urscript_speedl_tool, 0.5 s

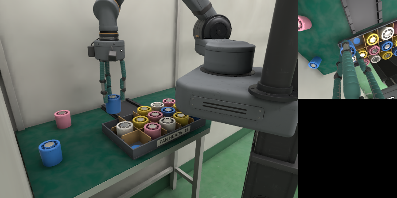R -137 251 683, -2 100 -1, 53 2 85, 56. Base. Camera 389, 0 36 93, 100 1 0

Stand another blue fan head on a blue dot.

speedl(in_tool([-0.082, 0.069, 0.001, 0.02, 0.00, 0.00]), a=5)
rq_move(155)
set_base([0.000, 0.000, 0.000])
